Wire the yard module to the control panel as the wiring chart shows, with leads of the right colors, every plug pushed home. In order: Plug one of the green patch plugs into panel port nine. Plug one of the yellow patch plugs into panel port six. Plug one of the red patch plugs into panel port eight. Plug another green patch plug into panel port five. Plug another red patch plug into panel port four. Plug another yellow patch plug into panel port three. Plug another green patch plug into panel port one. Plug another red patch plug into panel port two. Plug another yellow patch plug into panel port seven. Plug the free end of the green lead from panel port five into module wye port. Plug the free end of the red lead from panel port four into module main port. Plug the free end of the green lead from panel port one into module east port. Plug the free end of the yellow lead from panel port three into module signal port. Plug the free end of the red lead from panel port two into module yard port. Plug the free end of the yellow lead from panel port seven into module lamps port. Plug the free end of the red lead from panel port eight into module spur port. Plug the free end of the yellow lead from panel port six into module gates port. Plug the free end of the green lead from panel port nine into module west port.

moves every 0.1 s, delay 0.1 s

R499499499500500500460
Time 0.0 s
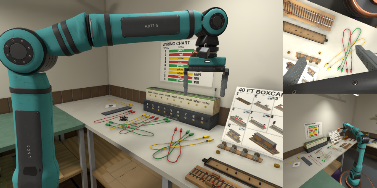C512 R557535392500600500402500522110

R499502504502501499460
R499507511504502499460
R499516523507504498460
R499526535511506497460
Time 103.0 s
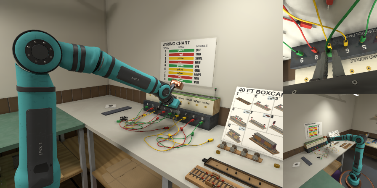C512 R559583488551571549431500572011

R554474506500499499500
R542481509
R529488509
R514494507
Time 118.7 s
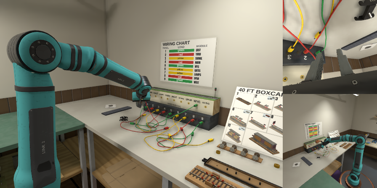C512 R499582522490570570401500485031

R488511465499477500500
R488511465499477500500
R488511464499477501500
R488512464499477501500
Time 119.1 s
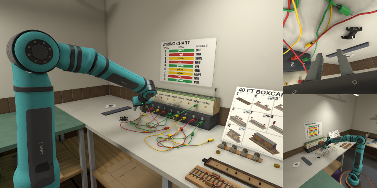C512 R495586510471570565409501458031

R489512466499478501500
R491515473499480500500
R493516482499482500500
R496513490499488500500
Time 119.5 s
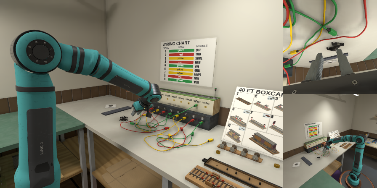C512 R491591498455570555423501436031

hold
hold
hold
hold
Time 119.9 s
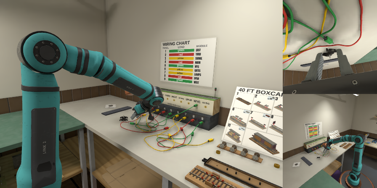C512 R490594496449570550430500428031

hold
R496505501499498500497
R494511504499496500500
R492518506500494500500
R491520507500493500500
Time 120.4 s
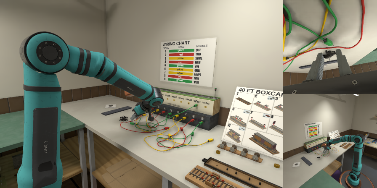C512 R489597497448571547433500426028

R491519506500493500500
R492515505500494500500
R495509503
hold
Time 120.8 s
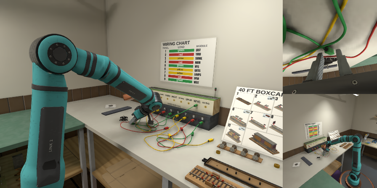C512 R487604499444571543439500421028

hold
hold
R499498499500500500472
hold
hold
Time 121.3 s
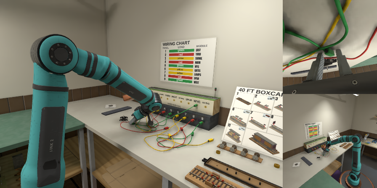C512 R486604499444571543439500421024

hold
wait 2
R504495496
R509489492
R510477493
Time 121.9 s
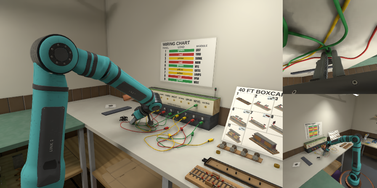C512 R487604499443571543439500420011

R507467497500501499500
R503464504500508499500
R502468510500515500500
R502473515500521500500
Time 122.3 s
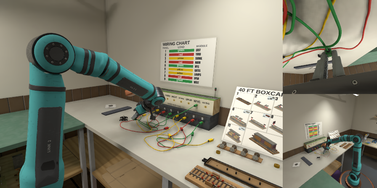C512 R490594498445571544437500422011

R504476518501522500500
R505477519501523499500
R507478520501523499500
R508479522501523499500
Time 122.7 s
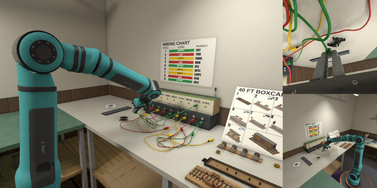C512 R492586504458571557419499441011

R509480524501523500500
R511481525501523500500
R512481525501523499500
R514483526500523499500
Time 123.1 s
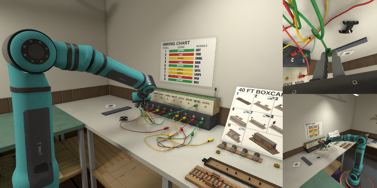C512 R495579512476571566406499466011

R515483527501523499500
R516485528501523499500
R516487527501523499500
R516488527500524499500
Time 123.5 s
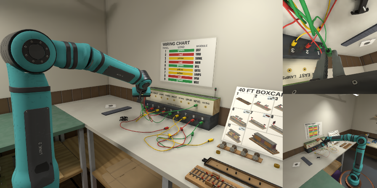C512 R501573522495571570400499494011

R516490526500524499500
R516492525501523499500
R517495524501523499500
R517498523501523499500
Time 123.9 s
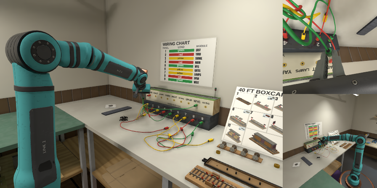C512 R507570532516571568403499523011

R517499523500523499500
R517501523500523499500
R517503523500523499500
R518505522500522499500
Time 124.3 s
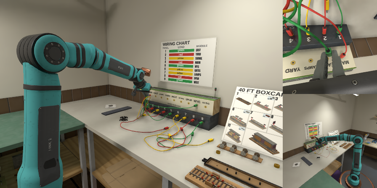C512 R513570540535571561413500550011

R519506522500521499500
R519505520501515499500
R516504517
R510501511
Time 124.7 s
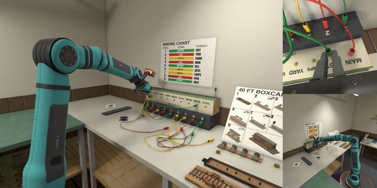C512 R520573548549571550428500570011

R504500504500500500500
hold
hold
hold
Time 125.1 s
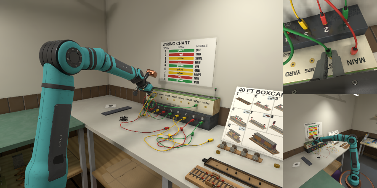C512 R523573551550571550430500571011

R499498500
hold
R500498501
R502499503
R504499504
R504499504
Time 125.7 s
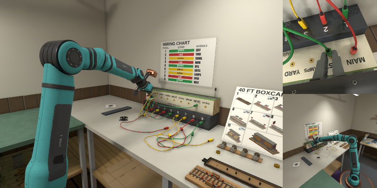C512 R523573552550571550430500571011

R504499504
R504499504
R504499504
R504499504
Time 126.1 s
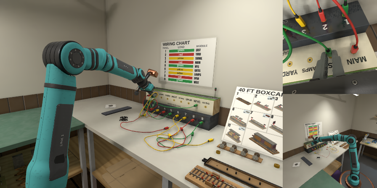C512 R525573554550571550430500571011

R505499505
R505499505
R505499505
R506499506
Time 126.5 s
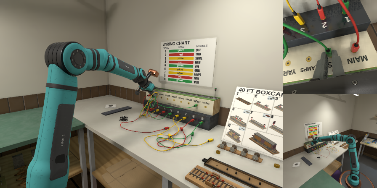C512 R526573555550571549430500571011

R506499506
R504499504
R502499502
R501499501
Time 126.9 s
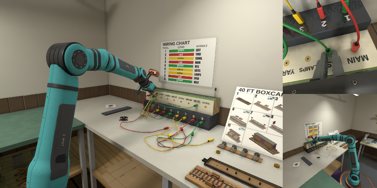C512 R527573556550572549430500571011

hold
R501499501
hold
hold
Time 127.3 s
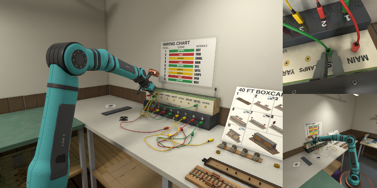C512 R527573556550571549430500571011

hold
hold
hold
hold
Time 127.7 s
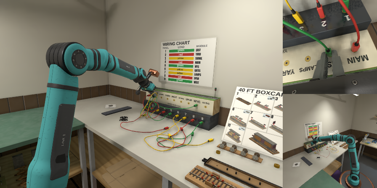C512 R527573556550571549430500571011

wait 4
R499498499500500500500
hold
hold
hold
R500499499500500500515
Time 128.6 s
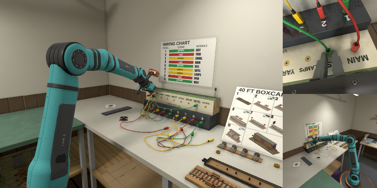C512 R527573556550571549430500571011

R500499499500500500510
hold
R497494497
R493488494501500499500
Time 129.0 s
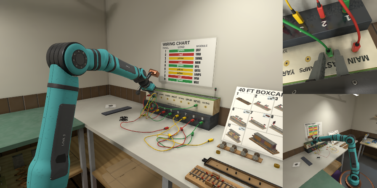C512 R527573556550571549430500571021

R485480487
R475473478501500500505
R466468472
R461465468500500500500
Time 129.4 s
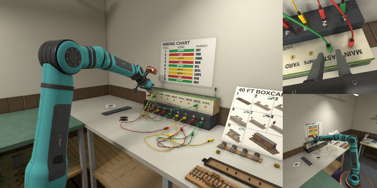C512 R521567550550571550430500571026

R460466465
R461469463
R466475457
R473485450
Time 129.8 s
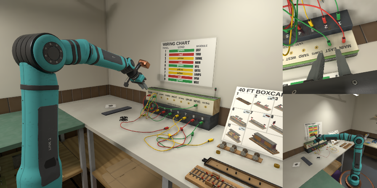C512 R507555538551570550430500571026

R482495443
R489503440
R493507441
R495508443
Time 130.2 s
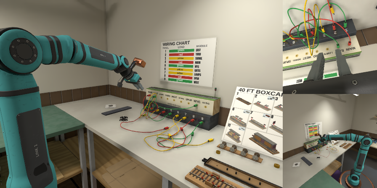C512 R501554518551570550430500571026

R496507452
R497505464
R498503479
R499501490
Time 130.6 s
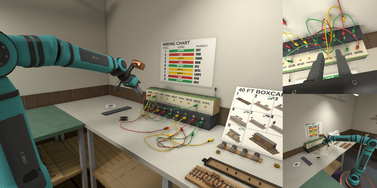C512 R500556502550570550430500571026

hold
hold
R500500500500500500495
R501508501
R502518503
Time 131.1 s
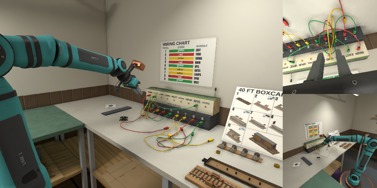C512 R500557501550571550430500571021

R504528506
R505535507
R506538508
R505538508
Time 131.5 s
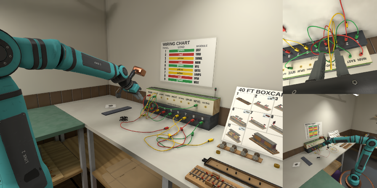C512 R501567503550571550430500571021

R506537509
R506535509
R507528508
R507521508
